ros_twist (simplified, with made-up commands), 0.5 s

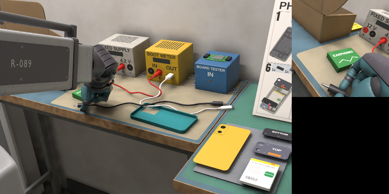R 597 213 4, -16 34 -93, 91 42 0, 0, tips 18 36 104, 19 58 104, 7 33 79, -8 29 71, -16 30 62. Base. Camera -91 -433 505, 75 48 -46, 50 -86 -8

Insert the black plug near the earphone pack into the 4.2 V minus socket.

twist: {linear: {x: 0.000, y: 0.000, z: 0.005}, angular: {x: 0.00, y: 0.00, z: 0.00}}
gripper: {position: 0.000}
thumb: {thumb_x: 0.001, thumb_y: -0.009, thumb_z: 0.003}
index: {index_x: -0.001, index_y: 0.006, index_z: 0.003}
middle: {middle_x: 0.000, middle_y: 0.000, middle_z: -0.007}
ring: {ring_x: 0.000, ring_y: 0.000, ring_z: -0.007}
little: {little_x: -0.001, little_y: 0.003, little_z: -0.003}
cmd_vel: {linear: {x: 0.000, y: 0.000}, angular: {z: 0.000}}
